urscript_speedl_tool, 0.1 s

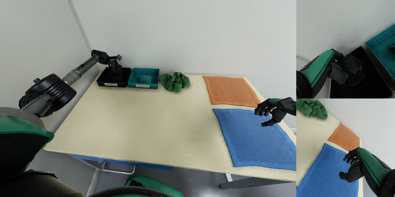R 464 399 245, 0 100 -1, 26 1 96, 41, tips 15 19 124, 21 75 126, 4 75 125, -13 75 122, -27 77 109. L -258 432 711, -1 98 18, -4 18 -98, 22, tips 15 -28 125, 21 -65 125, 4 -64 125, -13 -60 122, -28 -60 109. Base. Head 20 42. Camera 1328, -2 73 68, 100 3 0

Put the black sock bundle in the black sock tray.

speedl(in_tool([0.000, 0.000, 0.000, 0.00, 0.00, 0.00]), a=5) # right
rq_move(148) # right
set_thumb([0.000, 0.000, 0.000]) # right
set_index([0.000, 0.000, 0.000]) # right
set_middle([0.000, 0.000, 0.000]) # right
set_ring([0.000, 0.000, 0.000]) # right
set_little([0.000, 0.000, 0.000]) # right
speedl(in_tool([-0.003, -0.020, 0.075, 0.13, -0.01, 0.00]), a=5) # left
rq_move(207) # left
set_thumb([0.000, 0.000, 0.000]) # left
set_index([0.000, 0.000, 0.000]) # left
set_middle([0.000, 0.000, 0.000]) # left
set_ring([0.000, 0.000, 0.000]) # left
set_little([0.000, 0.000, 0.000]) # left
set_base([0.000, 0.000, 0.00])
set_head([0.00, 0.00])
